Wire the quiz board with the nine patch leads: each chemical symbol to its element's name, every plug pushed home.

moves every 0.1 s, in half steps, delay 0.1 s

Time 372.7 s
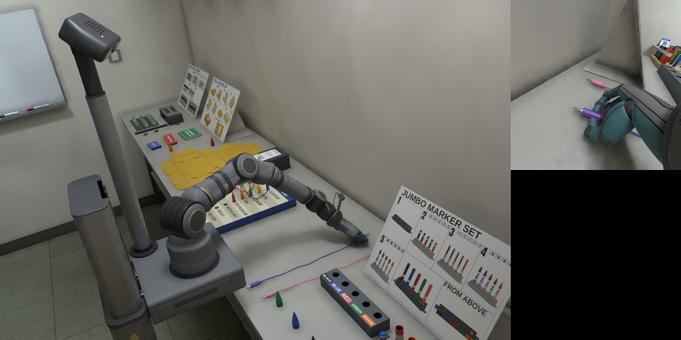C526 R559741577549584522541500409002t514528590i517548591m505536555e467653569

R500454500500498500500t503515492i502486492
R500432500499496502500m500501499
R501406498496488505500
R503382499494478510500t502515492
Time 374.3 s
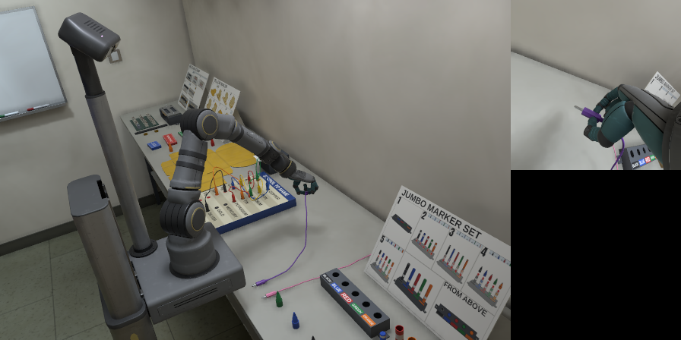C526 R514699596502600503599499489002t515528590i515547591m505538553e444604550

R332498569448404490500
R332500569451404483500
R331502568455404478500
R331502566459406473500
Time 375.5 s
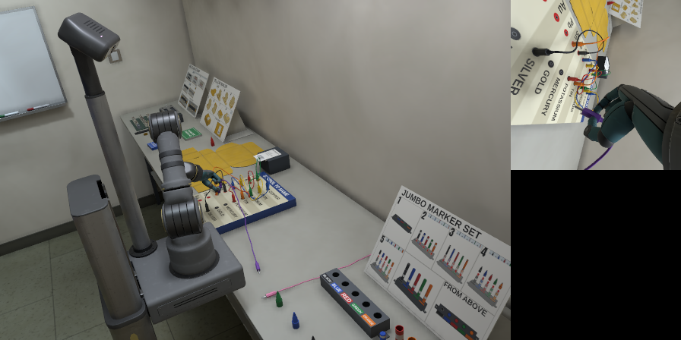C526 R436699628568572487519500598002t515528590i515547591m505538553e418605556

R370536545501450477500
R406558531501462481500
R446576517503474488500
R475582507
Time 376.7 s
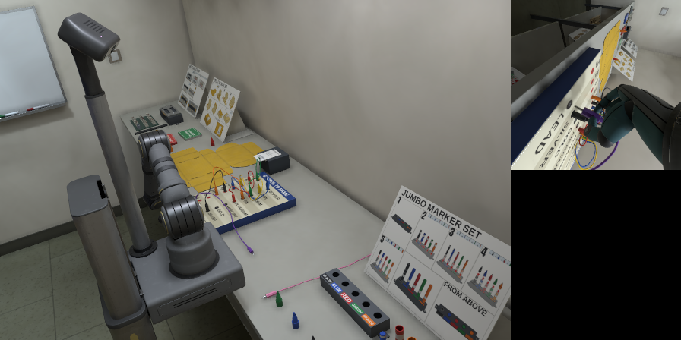C526 R411719637580559514483500599002t515528590i515547591m505538553e404624569

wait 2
R504506501
R507514503
R510516506
R510514506
R510510506
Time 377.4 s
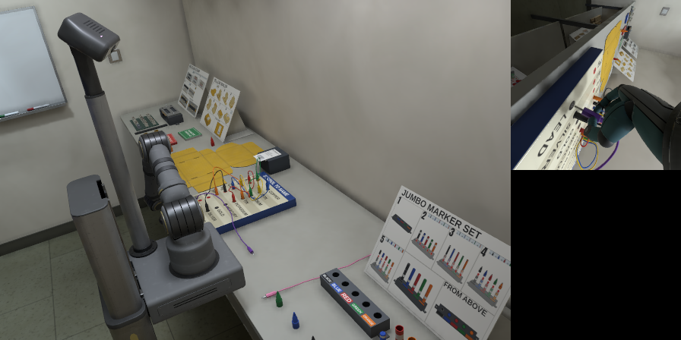C526 R411721638580559514483500599002t515528590i515547591m505538553e404625570

R509510506
R506508502
R502508501
hold
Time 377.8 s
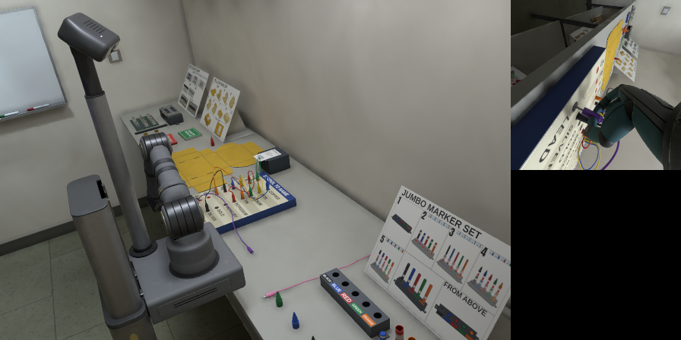C526 R413723639580559514483500599002t515528590i515547591m505538553e404626571

hold
R503502499
hold
hold
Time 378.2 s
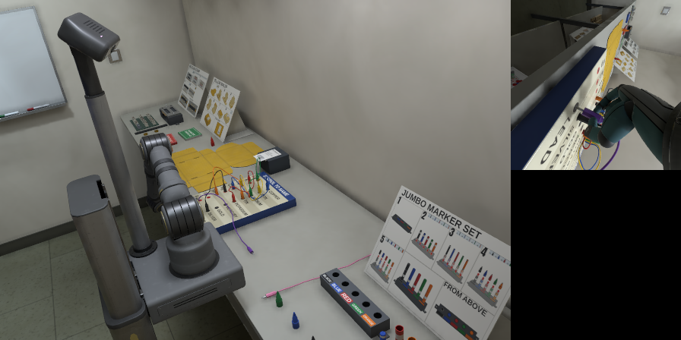C526 R412723639580559514483500599002t514528590i515547591m505538553e404627571

R494500493499500504500t503516492i503485490
R488502491499500508500t504517491
R488508491498500510500i504484489
R492514493497500512500
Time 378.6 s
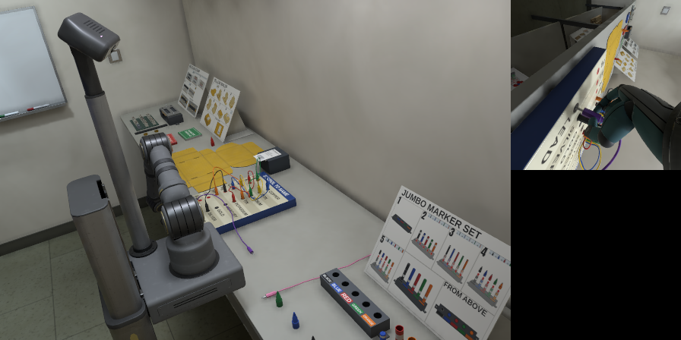C526 R412723639579560513483500599002t514528590i516547591m505538553e404626571

R496518494
R500520494
R500516496499508504500
R500516496499518502500
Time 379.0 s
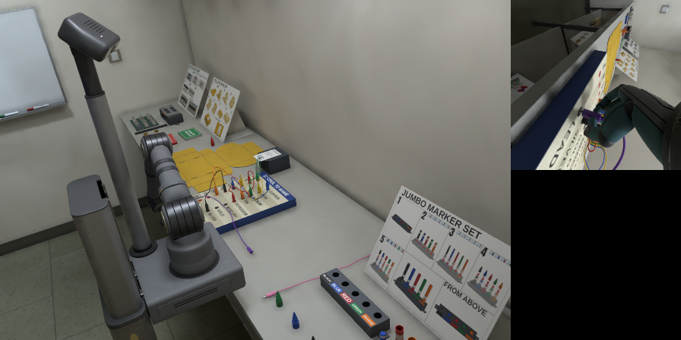C526 R411725638576564513484499599002t515528590i515547592m505538553e404626572

R501516496497526501500
R500516496497530501500
R501516496497532501500
R500512496498532499500
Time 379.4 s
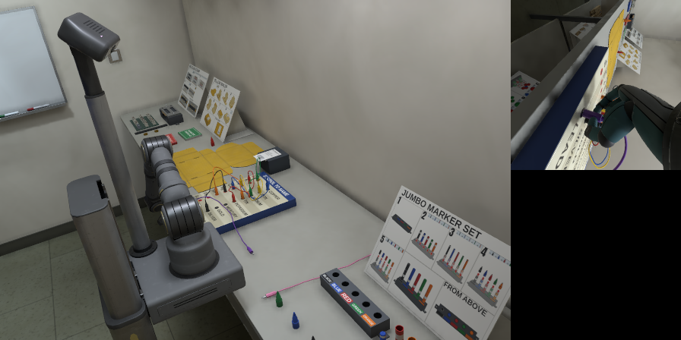C526 R411726638577564504495499600002t514528590i515548592m505538553e404630573

R500512496498532499500
R500514496497530501500
R500514496499522502500
hold
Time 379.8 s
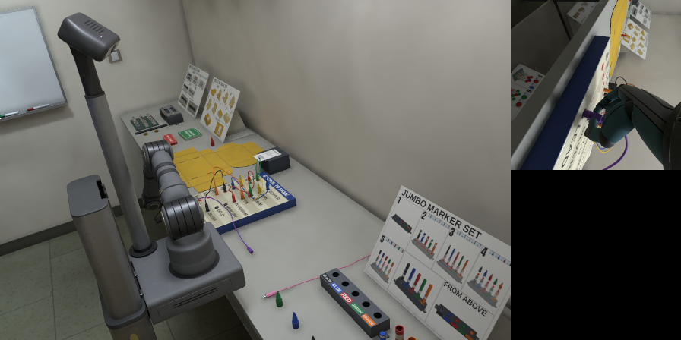C526 R411727638576564491512499599002t513528590i515548592m505538553e403634575

hold
hold
hold
R500506494t503513493i503487492
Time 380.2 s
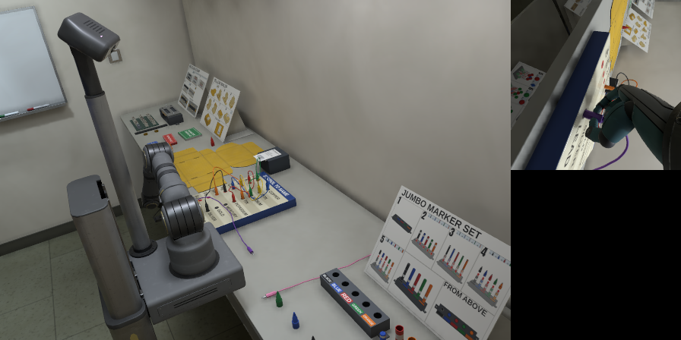C526 R411727638575564487518499598002t512528590i515548592m505538553e403636575

R500500494t501505498i501495498
Rt500499500i500501500
R501496496t500498500
R497484497t501497500i500501500
R489466500i500502500
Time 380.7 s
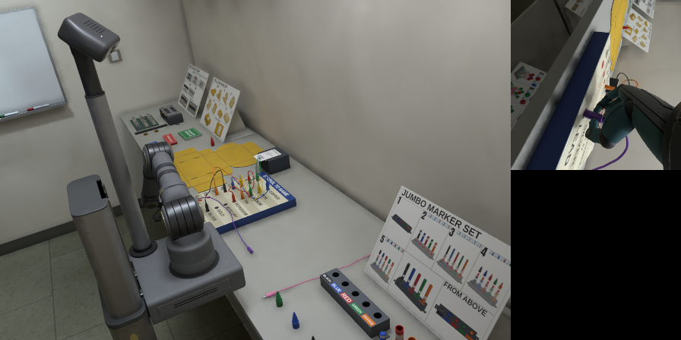C526 R410727637575565487518499598004t512527590i515550592m505538553e403635575

R475444503t500494501i499507499m500500501
R461424506t501496500i499508499m500499505
R451400509t501497500i499506499m500500505
R447380509498500499500i500502500m500500505
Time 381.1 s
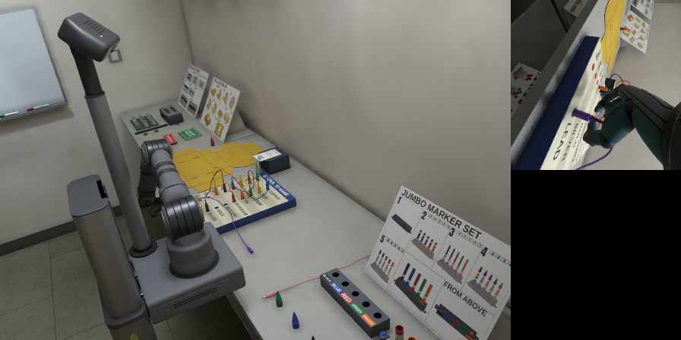C526 R407720638575564487518500598012t512522590i514555591m505537554e403631573

R462358504492498499500t501500500m500500505
R483348495484494496500
R515362478469488492500
R544390460452482485500m500500501
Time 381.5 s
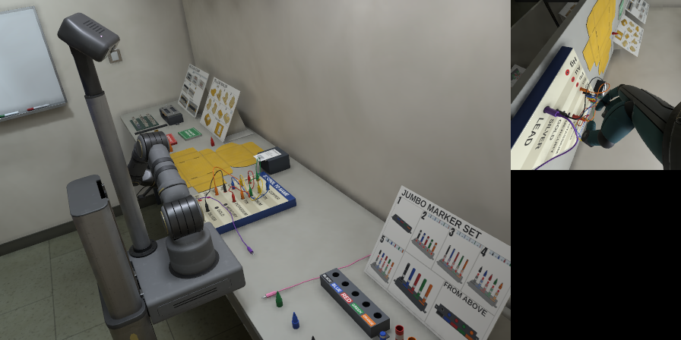C526 R400700639576564486516503599013t514522590i514558591m505537561e403622568

R569430441430478481500m500500501
R583464428414476478500
R592488421402472482500
R596500418394470485500
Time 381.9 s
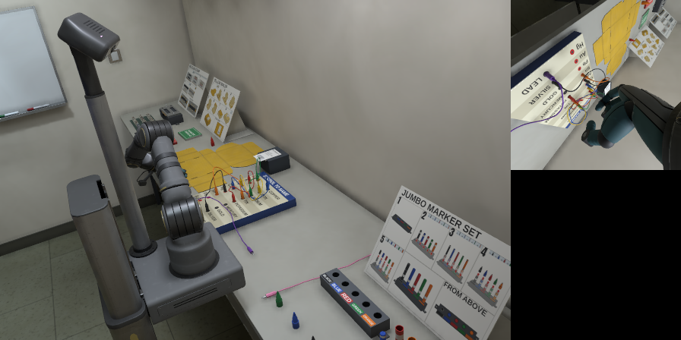C526 R409685631583550476507533594013t514522590i514557591m505537562e411612563

R596504418389466492500
R592508416387464502500
R588518419387462513500
R585528422389462524500
